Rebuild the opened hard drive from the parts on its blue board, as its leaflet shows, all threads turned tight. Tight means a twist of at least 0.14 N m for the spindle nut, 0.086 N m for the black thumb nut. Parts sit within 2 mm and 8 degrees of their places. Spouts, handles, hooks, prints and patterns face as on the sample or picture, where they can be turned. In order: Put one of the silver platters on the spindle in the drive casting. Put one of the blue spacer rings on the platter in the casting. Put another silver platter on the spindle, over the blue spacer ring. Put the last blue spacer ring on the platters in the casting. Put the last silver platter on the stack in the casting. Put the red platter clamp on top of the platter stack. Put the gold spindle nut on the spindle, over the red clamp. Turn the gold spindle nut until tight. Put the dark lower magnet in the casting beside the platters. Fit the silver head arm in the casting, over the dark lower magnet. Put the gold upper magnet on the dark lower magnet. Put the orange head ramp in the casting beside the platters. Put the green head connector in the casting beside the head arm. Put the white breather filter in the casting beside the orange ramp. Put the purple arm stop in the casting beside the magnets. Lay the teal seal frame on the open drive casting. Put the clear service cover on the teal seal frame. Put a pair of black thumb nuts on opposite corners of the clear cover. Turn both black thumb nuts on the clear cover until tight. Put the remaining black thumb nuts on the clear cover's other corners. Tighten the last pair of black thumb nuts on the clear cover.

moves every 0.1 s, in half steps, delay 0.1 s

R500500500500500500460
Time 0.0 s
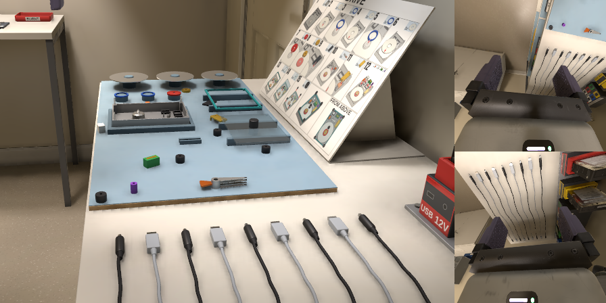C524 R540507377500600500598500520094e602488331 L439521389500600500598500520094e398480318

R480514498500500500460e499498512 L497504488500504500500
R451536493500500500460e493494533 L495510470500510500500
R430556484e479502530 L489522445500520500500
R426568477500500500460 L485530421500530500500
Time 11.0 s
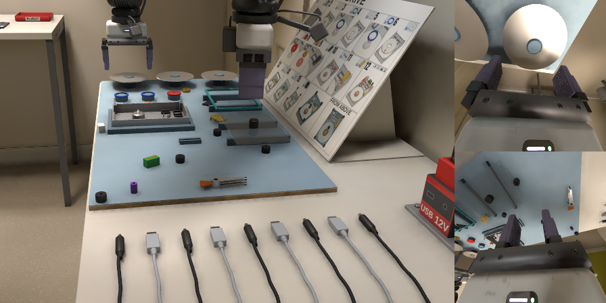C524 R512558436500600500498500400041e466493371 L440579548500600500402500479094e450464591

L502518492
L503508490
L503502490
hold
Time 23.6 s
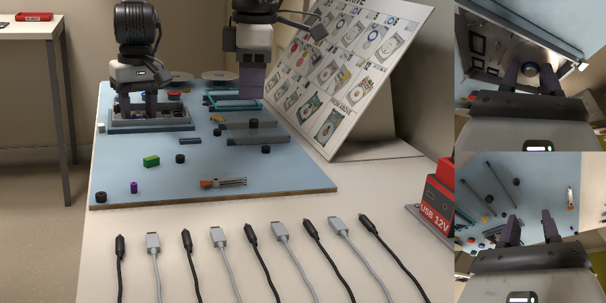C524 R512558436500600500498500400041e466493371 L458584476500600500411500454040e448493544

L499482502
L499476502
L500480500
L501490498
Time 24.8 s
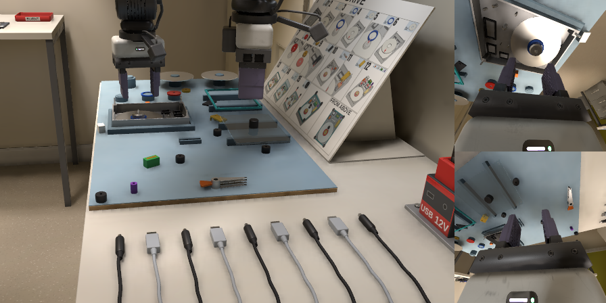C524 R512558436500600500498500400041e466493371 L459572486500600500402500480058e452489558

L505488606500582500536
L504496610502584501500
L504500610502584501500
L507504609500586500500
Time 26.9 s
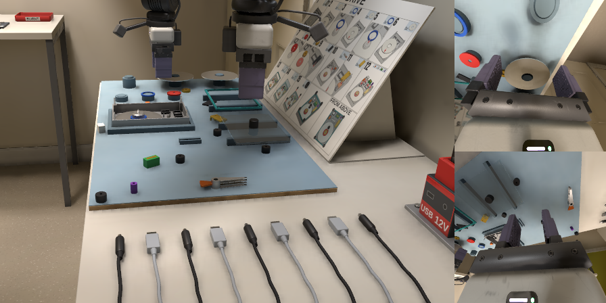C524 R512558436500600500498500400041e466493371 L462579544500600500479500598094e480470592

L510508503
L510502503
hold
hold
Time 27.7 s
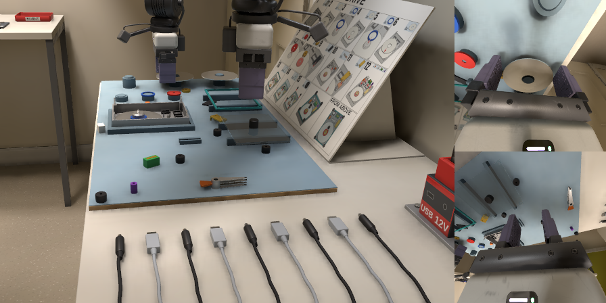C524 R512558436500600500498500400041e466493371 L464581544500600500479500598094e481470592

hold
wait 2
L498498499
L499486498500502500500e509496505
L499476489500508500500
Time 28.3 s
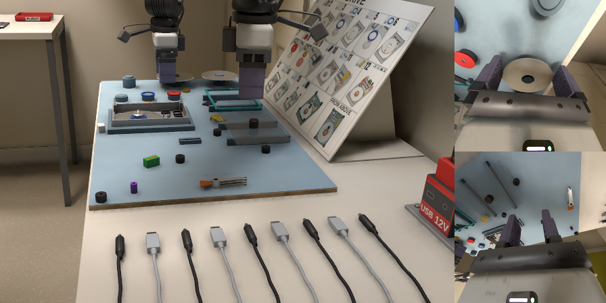C524 R512558436500600500498500400041e466493371 L464580544500600500479500598091e482470592

L497476461499526502500
L492482431499548504500
L491488407499564504500
L491492401496570505500
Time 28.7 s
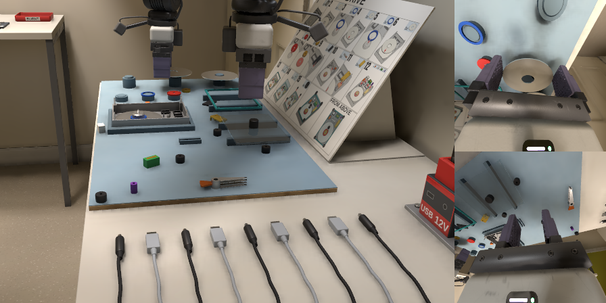C524 R512558436500600500498500400041e466493371 L463576534498600499504501600091e487474587

L489496398496572505500
L490498397496572505500
L488500396494572505500
L489502398493572504500
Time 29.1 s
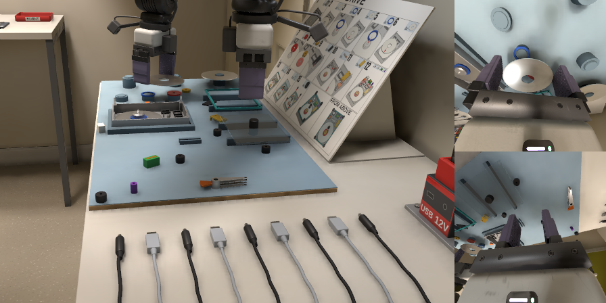C524 R512558436500600500498500400041e466493371 L460575512494600499555504584091e496486571

L489502398493572504500
L489504400493570504500e525536403
L491506414494560505500e512526418
L491506433495546503500e503518436
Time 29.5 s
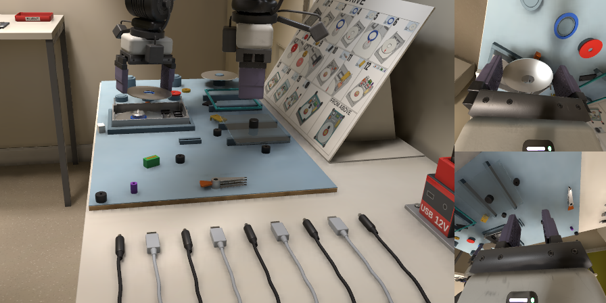C524 R512558436500600500498500400041e466493371 L458576490490599497589510545091e502493551

L497506455496532501500e495512461
L497506476498518501500e491508483
L497504491e493504496
hold
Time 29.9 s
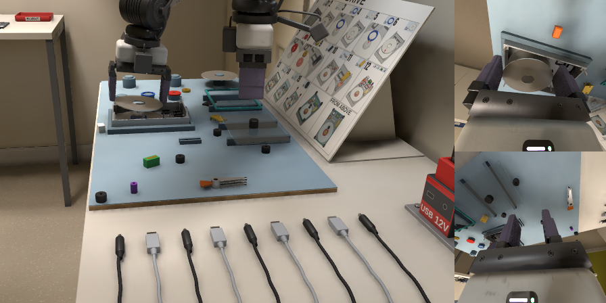C524 R512558436500600500498500400041e466493371 L457577482489599497596512525091e501495545

hold
hold
L501506502
L501514502
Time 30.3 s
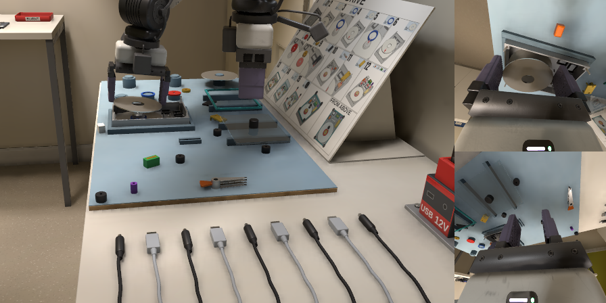C524 R512558436500600500498500400041e466493371 L457578482489599497596512525091e501495545

L499512502
L498508499
L500506500
L500508500
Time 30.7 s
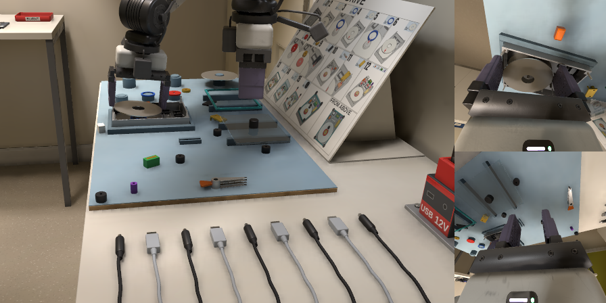C524 R512558436500600500498500400041e466493371 L457580482489599497596512525091e500495544

L500508500
L500506500
hold
hold
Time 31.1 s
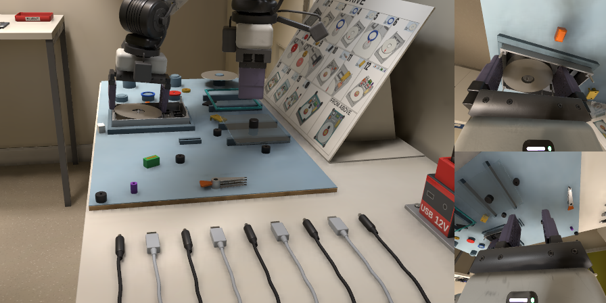C524 R512558436500600500498500400041e466493371 L457581482489599497596512525091e500496544

L500500500
hold
L500500500500502500510
L500500500
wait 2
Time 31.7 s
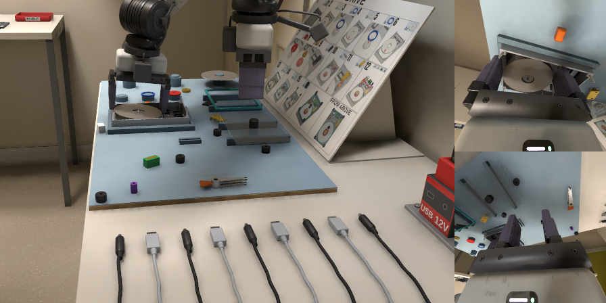C524 R512558436500600500498500400041e466493371 L457581482488599497596512524094e500496544

hold
hold
L499484502500498500460
L500468508501498498460
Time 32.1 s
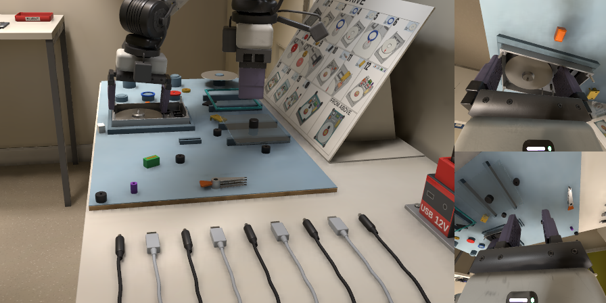C524 R512558436500600500498500400041e466493371 L457580482488599497596512525094e500495544

L502456540501492496460
L501456571502486492500
L501474605505480491460
L500498617504478489460
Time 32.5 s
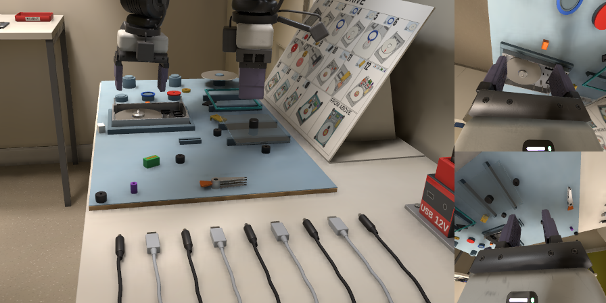C524 R512558436500600500498500400041e466493371 L457572496493600498594507534068e500491559

L501516605504480489500
L501526580502484492500
L501526546502490494500
L501522523
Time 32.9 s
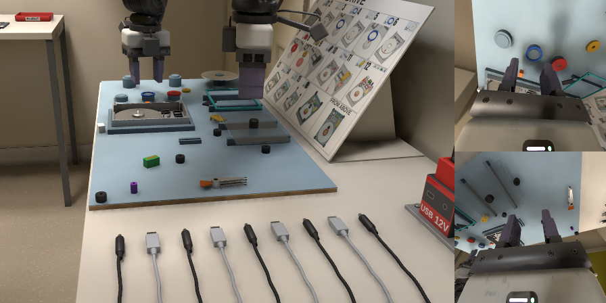C524 R512558436500600500498500400041e466493371 L457576513500600500589500545037e496486570

hold
L502504501
hold
hold
L500516500
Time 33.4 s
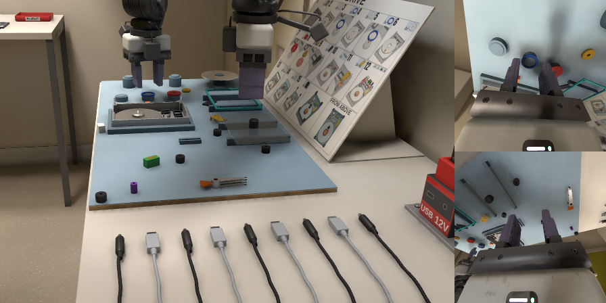C524 R512558436500600500498500400041e466493371 L458578514500600500589500545037e495486570

L500528500
L499526498
L498518499
hold
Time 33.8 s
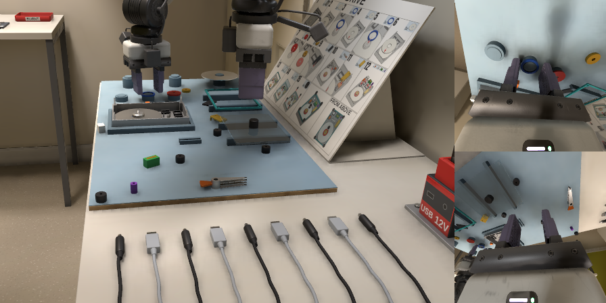C524 R512558436500600500498500400041e466493371 L457583514500600500589500545037e494487568

hold
hold
L500500500500500500463
hold
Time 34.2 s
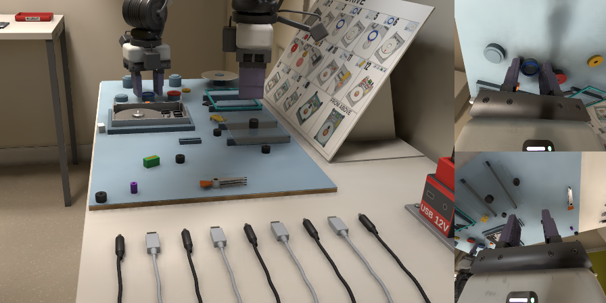C524 R512558436500600500498500400041e466493371 L457583514500600500589500545037e494488568

hold
hold
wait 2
L501494498
L501482498
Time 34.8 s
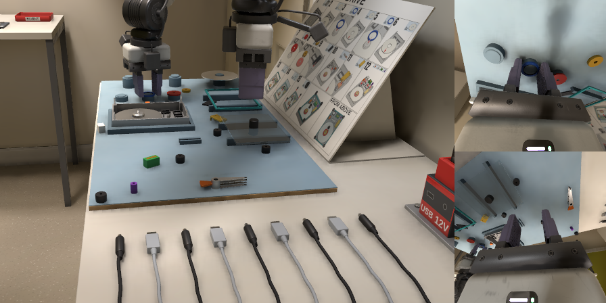C524 R512558436500600500498500400041e466493371 L457583514500600500589500545030e494487568

L501474482
L502474453
L502480423
L501486406
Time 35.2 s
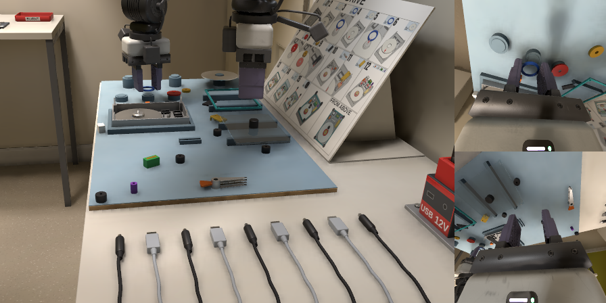C524 R512558437500600500498500400041e466493371 L458578507500600500589500545030e495489564

L501492402
L501496400
L503500409
L502504423
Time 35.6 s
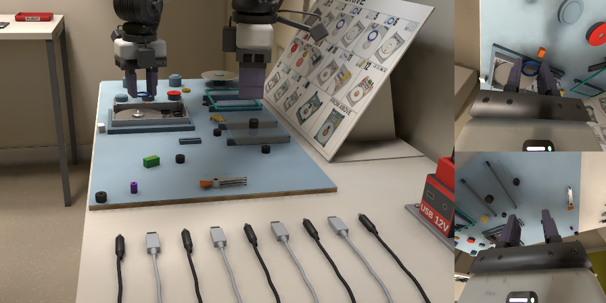C524 R512558436500600500498500400041e466493371 L458577486500600500589500545030e495495548

L502508446
L501508469
L500506487
L499502496
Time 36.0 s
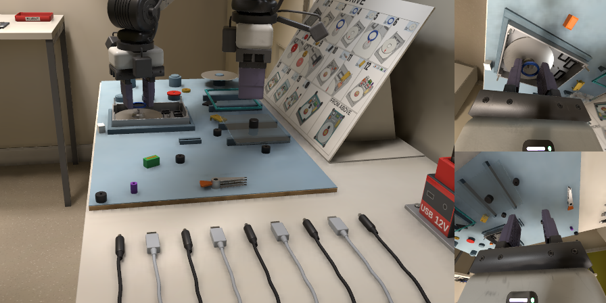C524 R512558436500600500498500400041e466493371 L458578476500600500589500545030e494497541

hold
hold
hold
L501510502
L501518502
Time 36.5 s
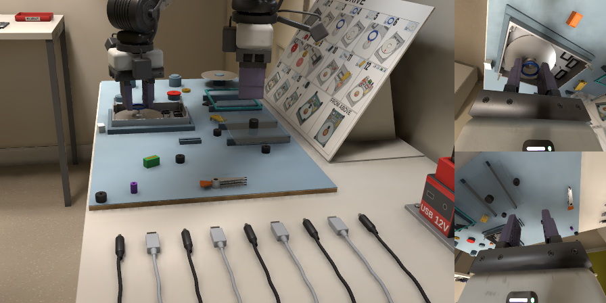C524 R512558436500600500498500400041e466493371 L458578476500600500589500545030e494497541

L500518500
L500512500
L500510500
L500508500
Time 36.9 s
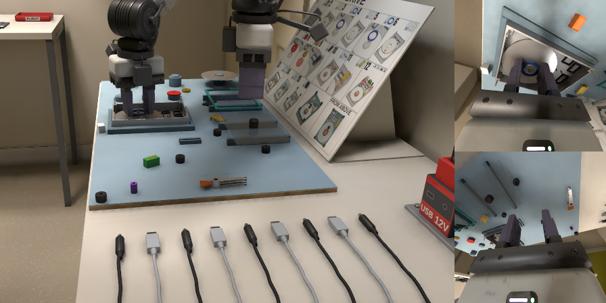C524 R512558436500600500498500400041e466493371 L458582476500600500589500545030e493498540

L500506500
hold
hold
L500500500500498500510
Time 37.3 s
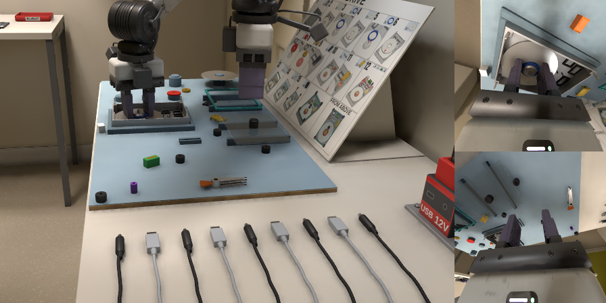C524 R512558436500600500498500400041e466493371 L458583476500600500589500545030e493498539

hold
hold
hold
hold
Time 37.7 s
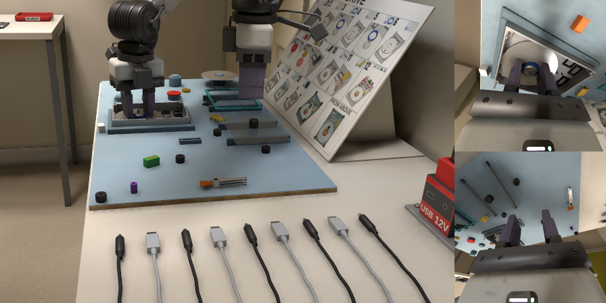C524 R512558436500600500498500400041e466493371 L458583476500600500589500546036e493498540

hold
L500498500
L500494500
L500488500
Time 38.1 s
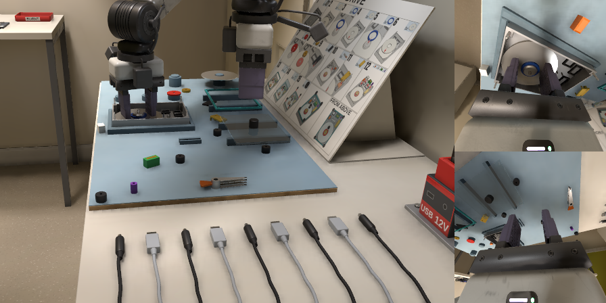C524 R512558436500600500498500400041e466493371 L458582476500600500589500546040e493498540

L500484500
L500482500
L500488500
hold
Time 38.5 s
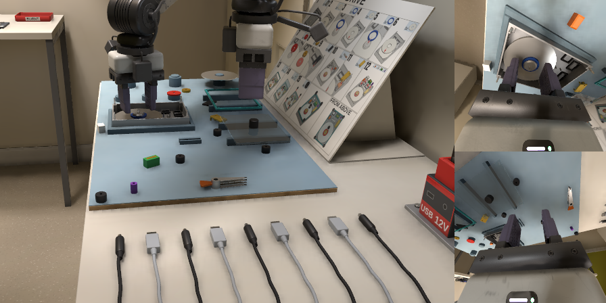C524 R512558436500600500498500400041e466493371 L458579476500600500589500546040e493497541

hold
L505488512500502500540
L512476529500504500540
L526474558500506500540
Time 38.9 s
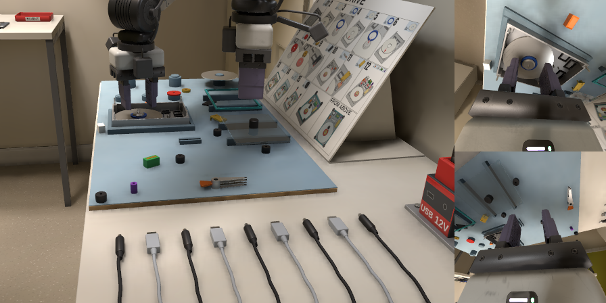C524 R512558436500600500498500400041e466493371 L460577479500600500590500545041e495496544

L538478581500506500540
L547482600500508500540
L550486611500510500535
L553490614500510500500
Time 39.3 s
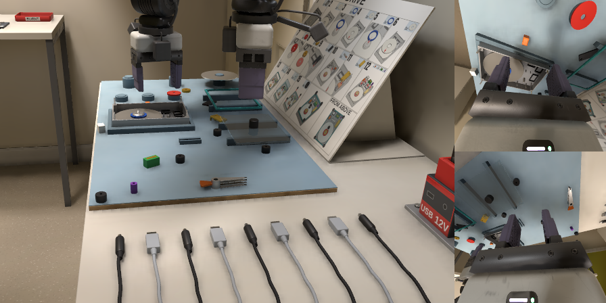C524 R512558436500600500498500400041e466493371 L469572499500600500592500539077e504488562

L553494614500510500500
L553496614500510500500
L551498614500510500500e508432584
L551500614500510500500e493432579
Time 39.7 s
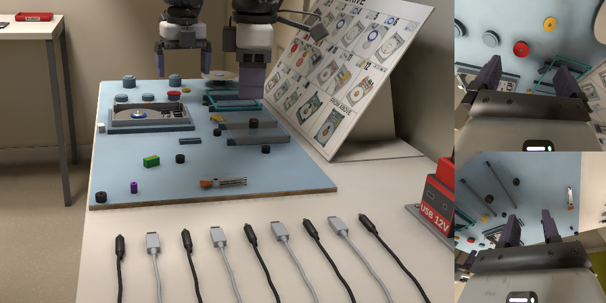C524 R512558436500600500498500400041e466493371 L480571524500600500595500532094e509474581

L550502616500510500500e495434570
L553506614500510500500
L550508609500510500500
L542510594502510501500
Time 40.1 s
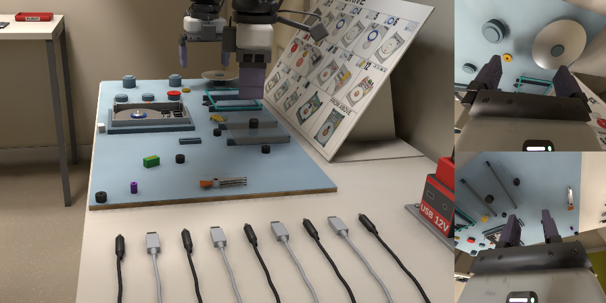C524 R512558436500600500498500400041e466493371 L491572548500600499597500525094e509461594

L534514575502508501500
L521516546500504500500
L511512524
L503508509
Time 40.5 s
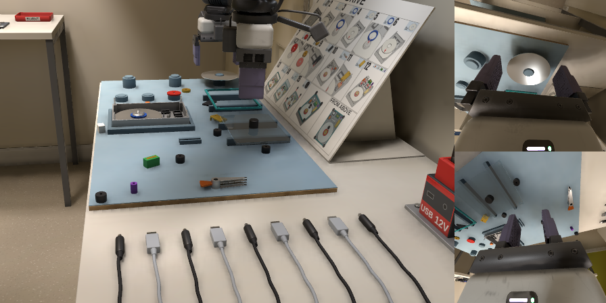C524 R512558436500600500498500400041e466493371 L496575559500600500598500521094e510457596

hold
hold
hold
L499514498
L499528498500502500500
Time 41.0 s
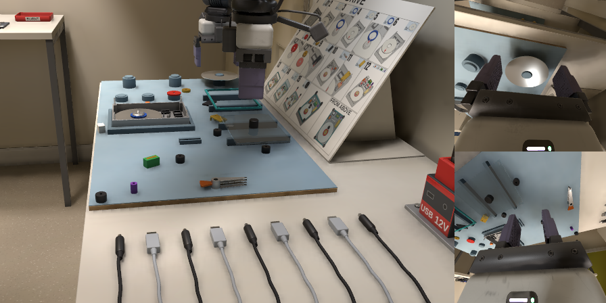C524 R512558436500600500498500400041e466493371 L496576560500600500598500521094e510458595

L500528494
L503518490
L503508490
L502502492
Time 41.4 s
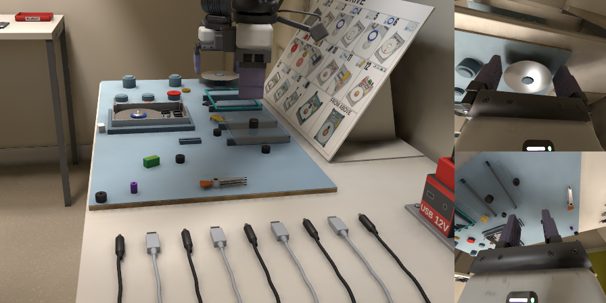C524 R512558436500600500498500400041e466493371 L497581558500600500598500520094e510462592

hold
L501500498
hold
hold
L500500500500500500481
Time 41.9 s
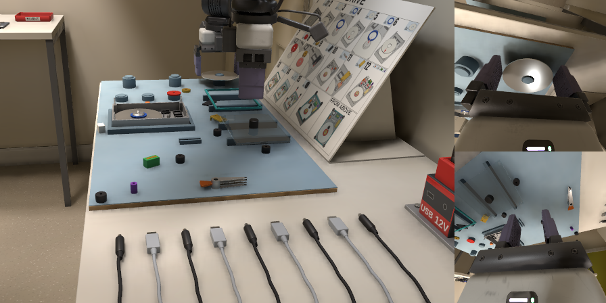C524 R512558436500600500498500400041e466493371 L497581557500600500598500520094e511462592

hold
hold
hold
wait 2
L500498500
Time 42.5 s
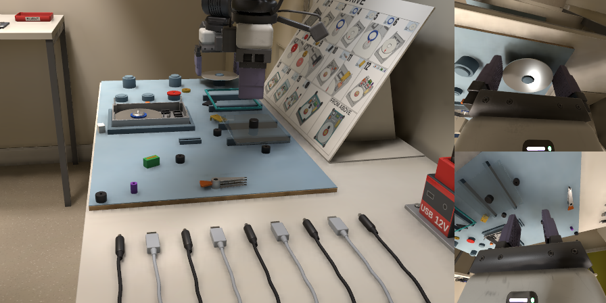C524 R512558436500600500498500400041e466493371 L497581557500600500598500520091e511462592

L499484498
L494470492
L481462465500498500500
L466460433499498502500
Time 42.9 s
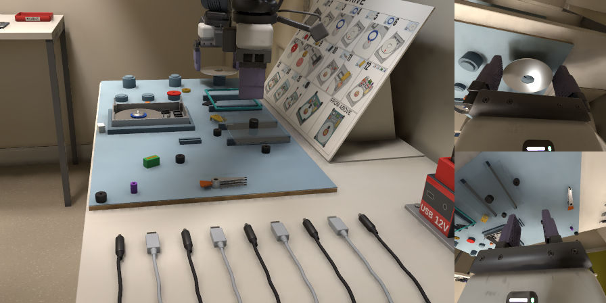C524 R512558437500600500498500400041e466493371 L495576554500600500598500521091e511460594

L451466408499498504500
L444474395498498506500
L442484390498498506500
L442490390498498506500
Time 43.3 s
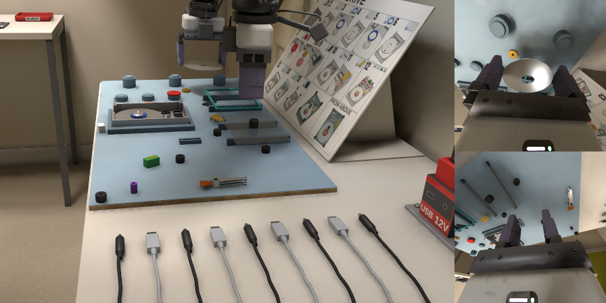C524 R512558436500600500498500400041e466493371 L484570533497600499597504522091e511467587

L442494390498500506500
L442498390499500504500
L442504390499498504500
L442508390498498506500
